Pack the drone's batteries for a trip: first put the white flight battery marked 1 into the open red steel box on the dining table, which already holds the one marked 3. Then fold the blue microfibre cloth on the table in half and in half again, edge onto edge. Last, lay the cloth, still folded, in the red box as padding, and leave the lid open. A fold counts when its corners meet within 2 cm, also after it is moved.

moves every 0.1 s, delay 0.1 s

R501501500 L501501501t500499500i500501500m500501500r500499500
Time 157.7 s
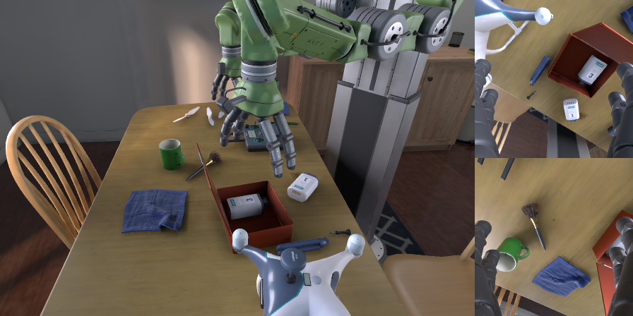C533 R498606495500600500568500426126t518426647i518574647m482574647r482426647e561569533 L511585382500600500432500574126t518574647i518426647m482426647r482574647e574540424

L504504505t500494500i500506500m500506500r500494500
L508510512499499501500t500488500i500512500m500512500r500488500
L515518522498498502500t500489500i500512500m500512500r500488500
L521526531498498502500t500491500i500511500m500511500r500489500
L502500501500500500500t500494500i500511500m500511500r500489500
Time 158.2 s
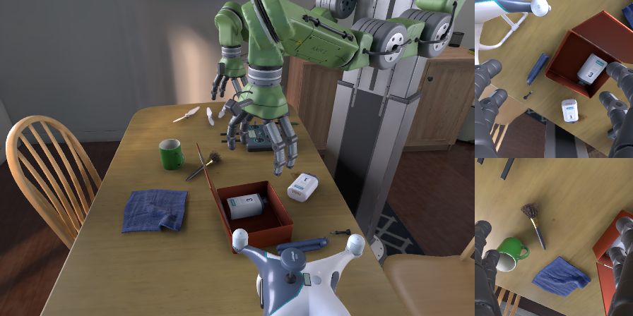C533 R498606494500600500568500426126t518426647i518574647m482574647r482426647e561569533 L515590388498600498431500572107t518562647i518439647m482439647r482561647e578545428

Lt500495500i500511500m500511500r500489500
Lt500495500i500504500m500504500r500496500
Lt500493500i500504500m500504500r500496500
Lt500502500i500503500m500503500r500497500
Lt500501500i500508500m500508500r500492500
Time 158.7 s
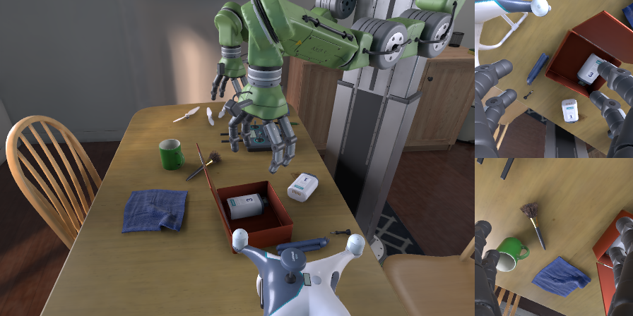C533 R498606494500600500568500426126t518426647i518574647m482574647r482426647e561569533 L514589386499600499431500573087t518552647i518449647m482449647r482551647e578545428

Lt500491500i500519499m500519499r500481499
R500501500 L503502503t500496500i500499500m500499500r500501500
R493501495 L505507508499499501500t500497500
R485501489 L510514515
R478500485 L516522524499498501500
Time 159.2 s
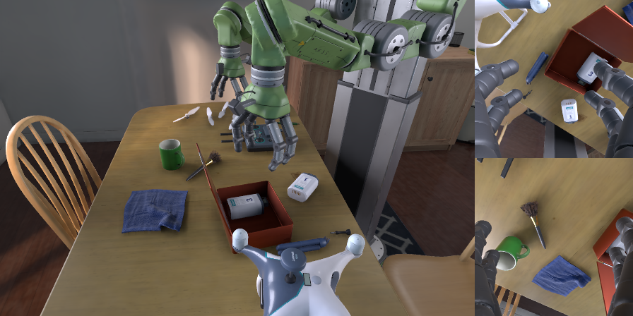C533 R496606493500600500568500426126t518426647i518574647m482574647r482426647e560569532 L516590388498600498431500572080t518550647i518453647m482453647r482547647e579547429

R475499484 L521528532498498502500
R474499483 L524531536498497502500
R475499483 L525532538498497502500
R475499482 L525532538498497502500
R475500483 L524533538498497501500
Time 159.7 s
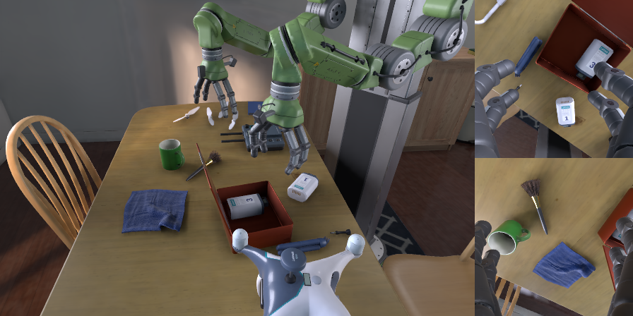C533 R483605485501600500568500426126t518426647i518574647m482574647r482426647e547568524 L526604405494600494428500569083t518550647i518451647m482451647r482549647e594562442

R479500486 L524533537498497501500
R486500490 L524533537498498502500
R494500495 L525532537498498502500
L525532538498497502500
L525532537498497502500
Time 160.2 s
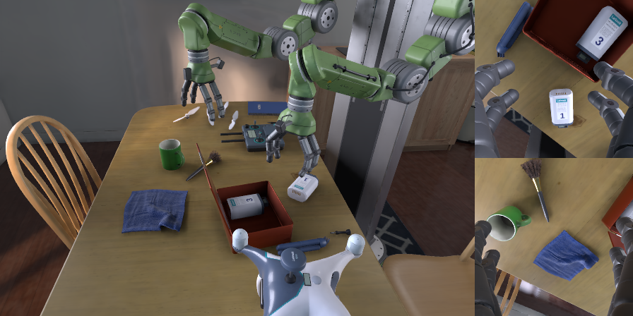C533 R475605479501600500568500426126t518426647i518574647m482574647r482426647e537566518 L538620424491599489424501565083t518550647i518451647m482451647r482549647e613575455

L525533537498497502500
L525533537498497502500
L524533537498497502500
Re502485501 L524533537498497502500e519505503
L523533536498497502500e530506500
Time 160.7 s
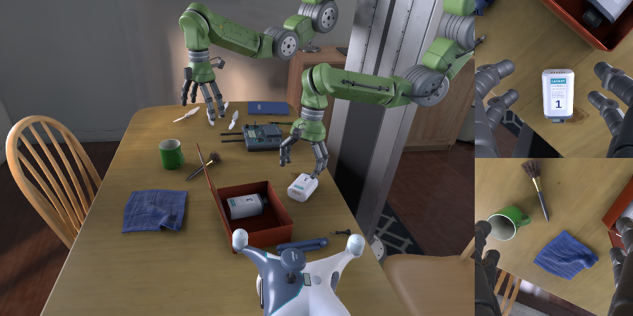C533 R475605479500600500568500426126t518426647i518574647m482574647r482426647e537567518 L550637443489598484421501561083t518550647i518451647m482451647r482549647e632582462

L520532530499498503500
L517532523499499502500
L509526513
L504521505
L500512501
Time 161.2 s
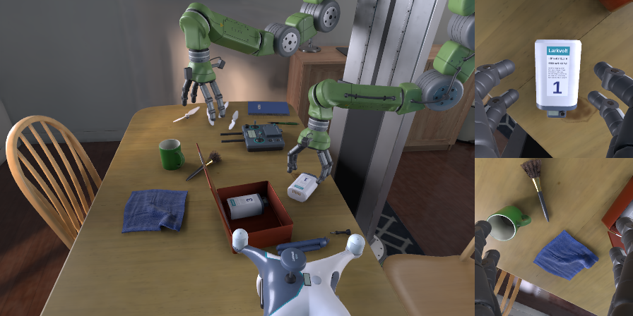C533 R475605479500600500568500426126t518426647i518574647m482574647r482426647e538564518 L558651455487597481419500559083t518550647i518451647m482451647r482549647e643585461

hold
hold
hold
hold
hold
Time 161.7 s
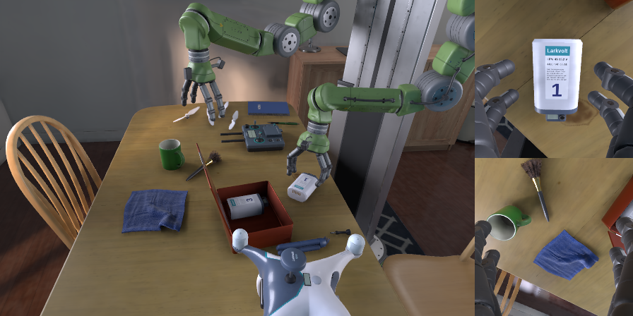C533 R475605479500600500568500426126t518426647i518574647m482574647r482426647e538564518 L558653455487597482419500559083t518550647i518451647m482451647r482549647e643585461

L501501500
R501502501
hold
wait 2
L500508502500499501500
L498515503
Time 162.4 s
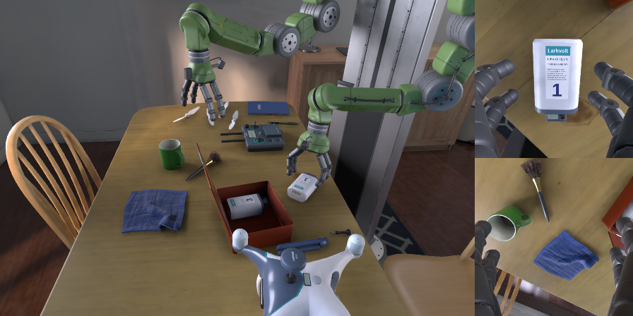C533 R475605479500600500568500426126t518426647i518574647m482574647r482426647e538564519 L558653455487597482419500559083t518550647i518451647m482451647r482549647e643585461

L498517503
R501501500 L499516502
L500515501
L501513500
L501508500
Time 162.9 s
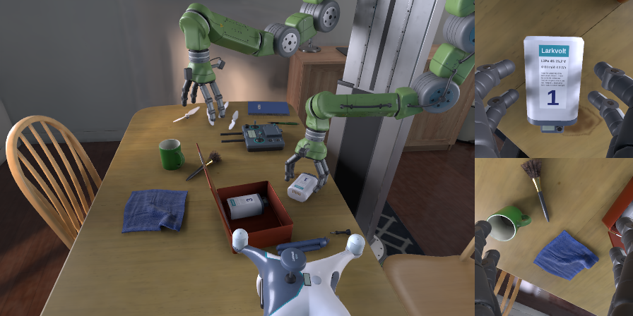C533 R475605479500600500568500426126t518426647i518574647m482574647r482426647e538564519 L557661456486597482419500558083t518550647i518451647m482451647r482549647e641586461

hold
hold
Lt500496500i500502500m500502500r500498500
Lt500490500i500508500m500508500r500492500
Lt500487500i500511500m500511500r500489500
Li500512500m500512500r500488500
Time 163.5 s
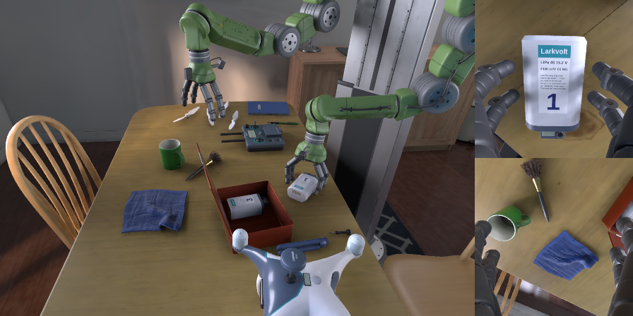C533 R475605479500600500568500426126t518426647i518574647m482574647r482426647e538564519 L557662456486597482419500558076t518546647i518453647m482453647r482547647e641586461

Lt500492500i500512500m500512500r500488500
Lt500495499i500507499m500507499r500494499
Lt500483496i500523495m500524495r500477495
Lt500471491i500539487m500540487r500461487
Lt500468489i500544483m500545483r500456483
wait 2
L501491500
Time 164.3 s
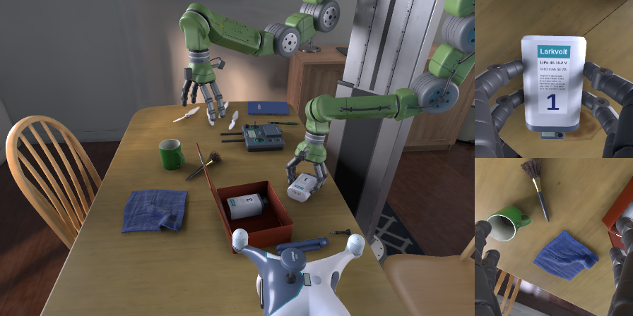C533 R475605479500600500568500426126t518426647i518574647m482574647r482426647e538564519 L557662456486597482419500558057t518536646i518463646m482462647r482536646e641587461

L501480499r500458484
L499471493500502500500
L498467484500504500500
L496469469500508500500
L493473458500512500500
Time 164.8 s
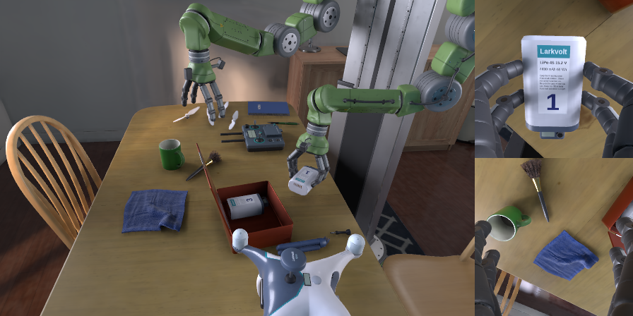C533 R475605479500600500568500426126t518426647i518574647m482574647r482426647e538564519 L557652452486597482421499561057t518535646i518463646m482462647r482536646e642585461

L490476456500516500500
L486474461499519500500
L480471468499520500500
L473469473499520500500
L464475473499518500500
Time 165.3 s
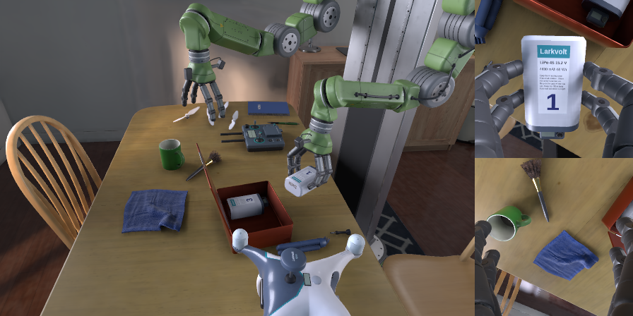C533 R475605479500600500568500426126t518426647i518574647m482574647r482426647e538564519 L550638433481597487441499580057t518535646i518463646m482462647r482536646e636583463

L458486471500516500500
L455498469500513500500
L455508468499511500500
L458515470499509500500
L461517472500508501500
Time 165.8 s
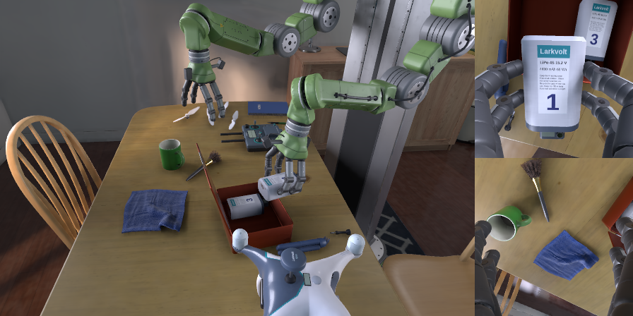C533 R475605479500600500568500426126t518426647i518574647m482574647r482426647e538564519 L529633418479598493464499593057t518535646i518463646m482462647r482536646e612580454

L470514479500506501500
L480510486499505501500
L491505493
hold
hold
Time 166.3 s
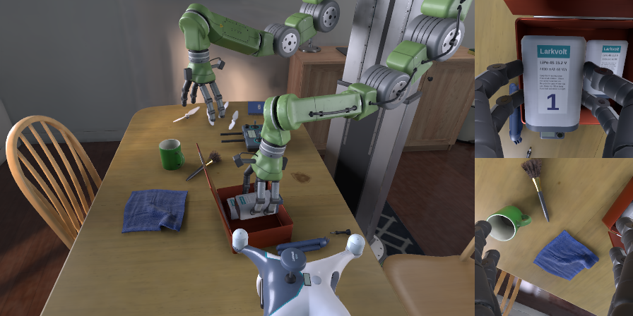C533 R475605479500600500568500426126t518426647i518574647m482574647r482426647e539564519 L514640407479598495474500597057t518535646i518463646m482462647r482536646e598577445

hold
L500509501500500501500
L500518501
L501525502
L501525502
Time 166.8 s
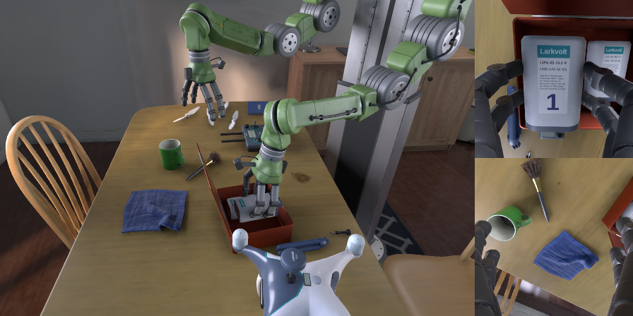C533 R475605479500600500568500426126t518426647i518574647m482574647r482426647e539564519 L514643408478597495474499597057t518535646i518463646m482462647r482536646e598577445

L501522503
L501518503
L500514504
L500513504
L500512504
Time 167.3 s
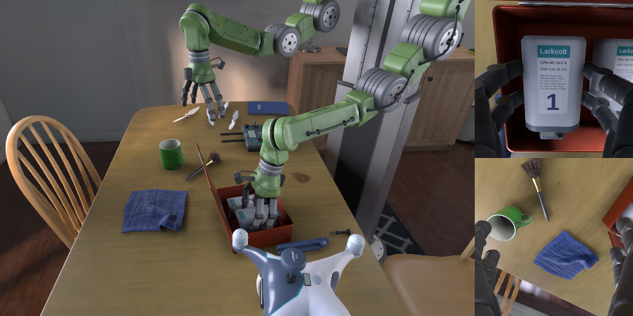C533 R475605479500600500568500426126t518426647i518574647m482574647r482426647e539564519 L514654409478597495474499597057t518535646i518463646m482462647r482536646e597579445

L501513503
L500510502
L500510502t500477494i500535490m500535489r500467490
L501506502t500492498i500512498m500513498r500488498
Lt500501500i500499500m500499500r500501500
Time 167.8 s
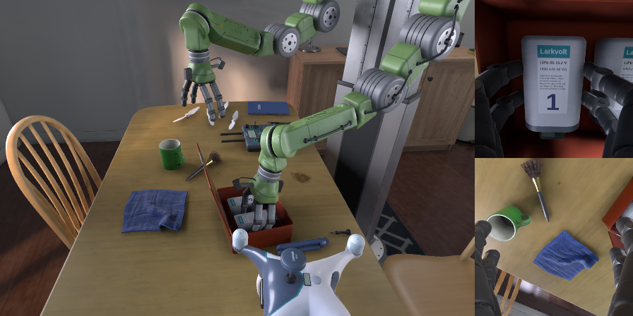C533 R475605479500600500568500426126t518426647i518574647m482574647r482426647e539564519 L514660410478597495474499597057t518536646i518462646m482462647r482536646e595579445

Lt500501500i500499500m500499500r500501500
Lt500501500i500499500m500499500r500501500
L501501501t500502500i500498500m500499500r500502500
Lt500504500i500497500m500497500r500503500
Lt500503500i500498500
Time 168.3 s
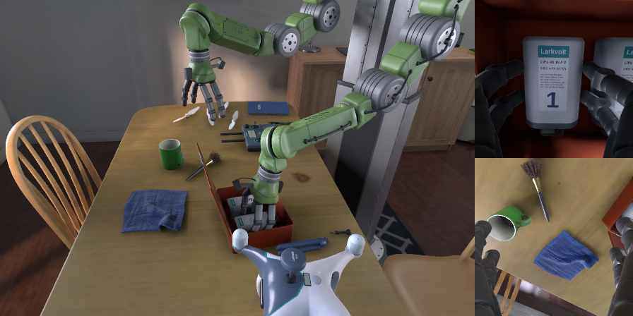C533 R475605479500600500568500426126t518426647i518574647m482574647r482426647e539564519 L514660411477597494474500597061t518538646i518461647m482459647r482539646e595579445

hold
Lr500503500
Lr500503500
hold
hold
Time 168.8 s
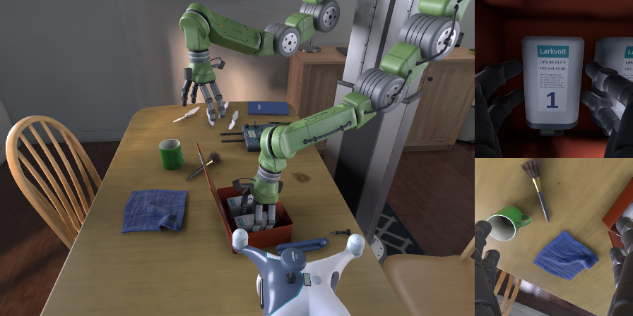C533 R475605479500600500568500426126t518426647i518574647m482574647r482426647e539564519 L514660411478597495474499597066t518541646i518459647m482458647r482541646e595579445

R495500495500504500500t500505500i500495500m500495500r500505500 L501493499m500499500r500502500
R489500490500507500500t500511500i500489500m500489500r500511500 L501484497
R483500485500511500500t500511500i500489500m500489500r500511500 L501474495m500501500r500501500
R479501482500513500500t500509499i500489499m500489499r500511499 L503467494r500499500
R477500480500515501500t500507500i500489500m500489500r500511500 L510459494500498500500t500501500
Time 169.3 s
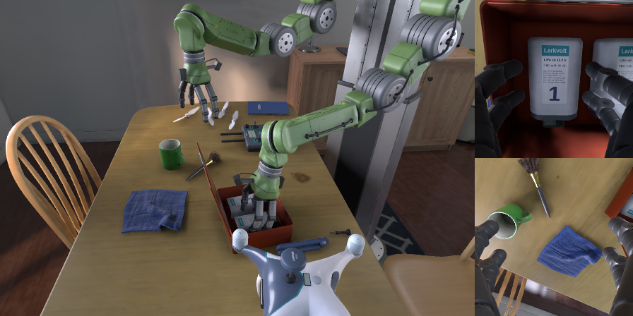C533 R471605476501600500561500421112t518436647i518564647m482564647r482436647e534563516 L514654410477597494474500597066t518541646i518459647m482458647r482543646e597579446

R477500480500515501500t500506500i500489500m500489500r500511500 L519456496501495499500
R478499481499515501500t500506500i500488500m500488500r500512500 L530458496502491499500
R478499481499515501500t500506500i500489500m500489500r500511500 L538461496502488498500
R478500481499515501500t500507500i500489500m500489500r500511500 L543464495502487497500
R477500481500514501500t500508500i500488500m500488500r500512500 L543464495502486497500
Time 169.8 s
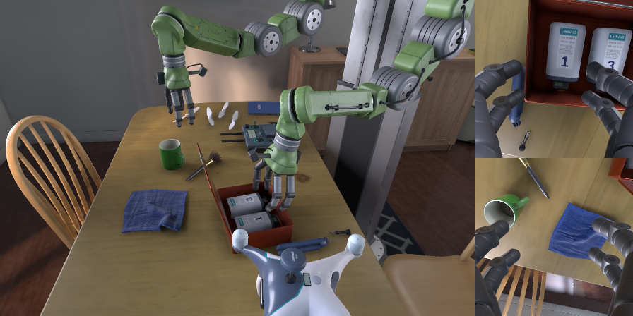C533 R458605466501600500538500407084t518446647i518547647m482547647r482453647e521560507 L525633407479597493464498593066t518541646i518459647m482458647r482542646e606578448

R477500481500514501500t500509500i500488500m500488500r500512500 L544466493503485497500
R477500480499515501500t500509500i500488500m500488500r500512500 L544467492503484497500
R477500480499515501500t500509500i500488500m500488500r500512500 L544472489503483497500
R478500481499514501500t500511500i500495500m500495500r500505500 L542477487504481497500
R482500484499512501500t500512500i500494500m500494500r500506500 L538486484504480496500
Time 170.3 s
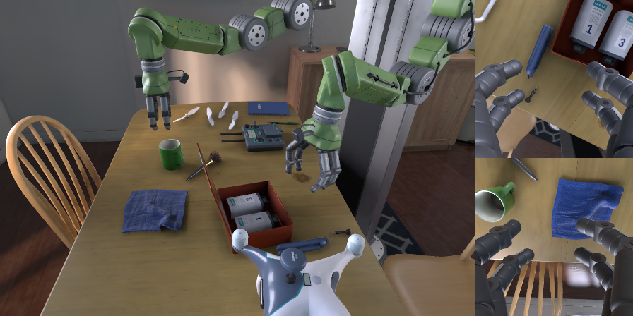C533 R446605456501600501513501401054t518460647i518530647m482530647r482470647e510553498 L547615403484598493440496580067t518541646i518459647m482458647r482542646e617576452

R487500489499509501500t500512500 L534493482503481496500
R493500494t500503499i500492498m500492498r500508498 L533497480503481496500
Rt500511496i500480493m500480493r500520493 L534497477503481497500
R501501500500500500500t500501500i500499500m500499500r500501500 L539496473503481497500
Rt500509499i500492498m500492498r500507498 L543493471503481497500
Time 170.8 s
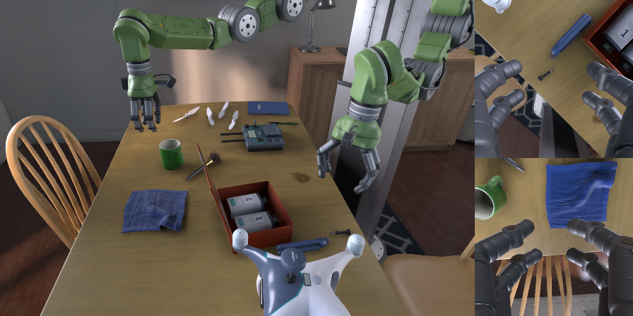C533 R440605450500600500500500400029t518474646i518518645m482518645r482482645e504547494 L565610393491599494417495555067t518541646i518459647m482458647r482542646e621573451

Rt500499502i500510503m500510503r500490503 L545490469503483497500
Rt500499501 L545488469502485497500
Rr500492502 L545487469502486497500
Ri500504501m500504501 L545487470502486497500
L544487470502487497500
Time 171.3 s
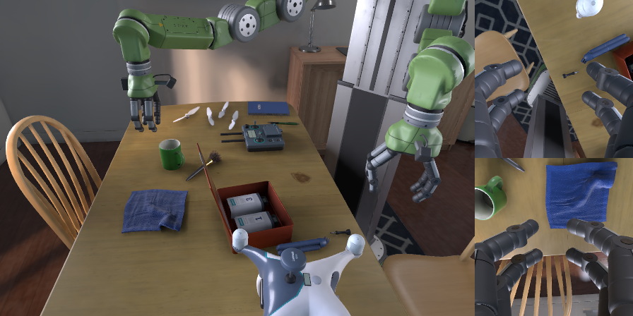C533 R440605450500600500500500400029t518477646i518522646m482522646r482478646e504546494 L587605378496600498404497529067t518541646i518459647m482458647r482542646e622568445

R501500501 L540488473501489498500
L532490479501491498500
Re499498499 L522494486500494499500e503480490
L512497493500497499500
hold
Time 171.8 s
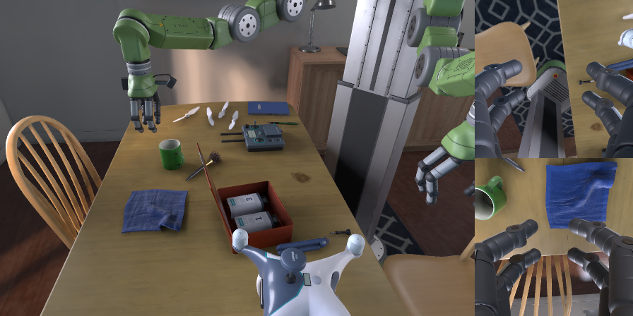C533 R440605450500600500500500400031t518476646i518523646m482523646r482477646e504547494 L605599365499600500401499511067t518541646i518459647m482458647r482542646e624560437

hold
hold
hold
hold
R501501501 L501502501
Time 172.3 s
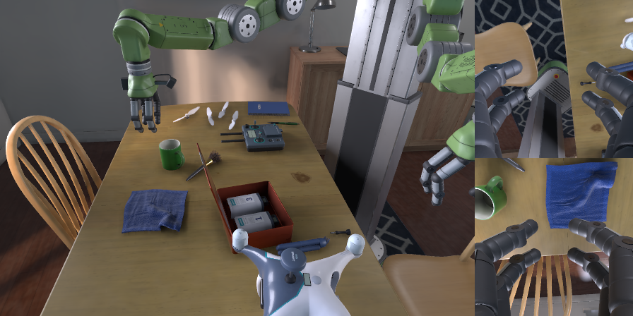C533 R440605450500600500500500400031t518476646i518523646m482523646r482477646e504547494 L606598365499600500400499510067t518541646i518459647m482458647r482542646e624559437

R501505501e498500499 L501506501e499503498
R501511501e498504499 L500511501e499509498
R500517501e498509499 L500517501e499513498
R500519501e498512499 L500520501e499514498
R500519501e499513499 L501519500e499513499
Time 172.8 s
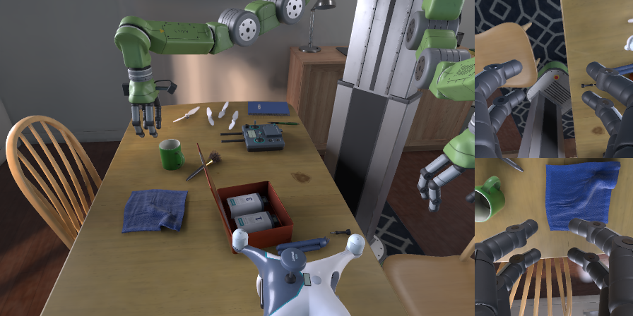C533 R440610450500600500500500400031t518476646i518523646m482523646r482477646e504549494 L606603365499600500401499510067t518541646i518459647m482458647r482542646e624563437

R501516501e499512499 L501517500e499513498
R501514501e499511499 L501514501e499512498
R501514501e499511499 L501515501e499512499
R501515501e498511499 L501515501e499511498
R501515501e498511499 L500515501e499512498
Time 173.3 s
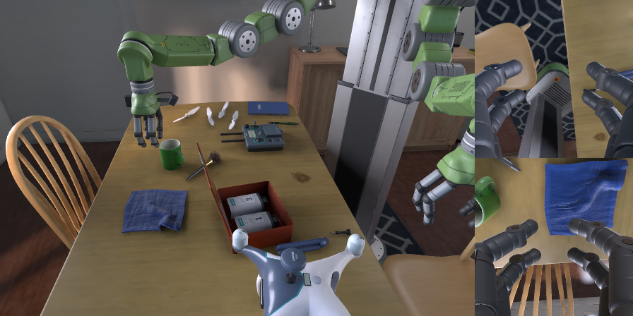C533 R440618451500600500500500400031t518476646i518523646m482523646r482477646e504557494 L606612364499600500400499510067t518541646i518459647m482458647r482542646e624571437

R500514501e499511499 L500515501e499511498
R500515501e498512499 L500515501e499512498
R501515501e498512499 L501516501e499512498
R501515501e499512499 L501516501e499512498
R501515500e499511499 L501516501e499512498
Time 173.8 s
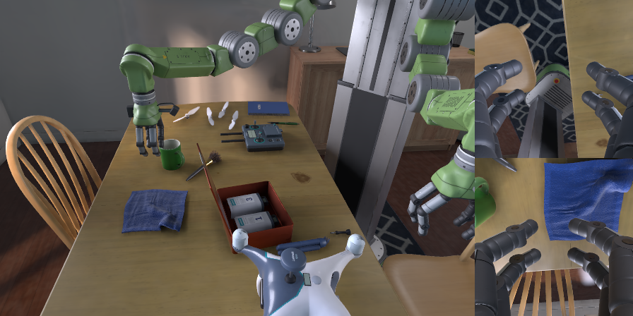C533 R440626451500600500500500400031t518476646i518523646m482523646r482477646e504565494 L606619365499600500401499510067t518541646i518459647m482458647r482542646e624578437

R501515501e498511498 L501514501e499512498
R501514501e498511499 L500514500e499511498
R500513501e498511499 L500514500e499511498
R500515501e498511499 L500515501e499512498
R500515501e498511499 L501516501e499512498
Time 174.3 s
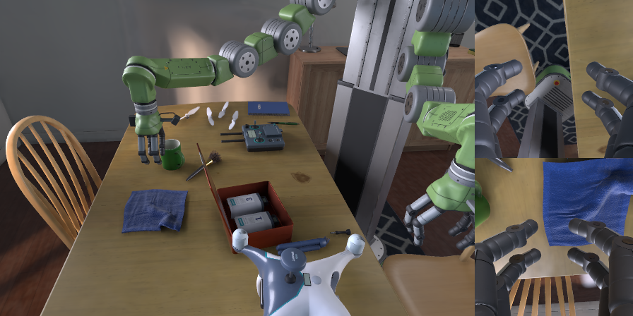C533 R440633450500600500500500400031t518476646i518523646m482523646r482477646e504572494 L606626365499600500400499510067t518541646i518459647m482458647r482542646e624585437

R501515501e499512499 L501516501e499512498
R501515500e499512499 L501516501e499512499
R501516500e499512499 L501516501e499512498
R501515501e499511499 L500516500e499512498
R501515501e499511499 L500515500e499511498
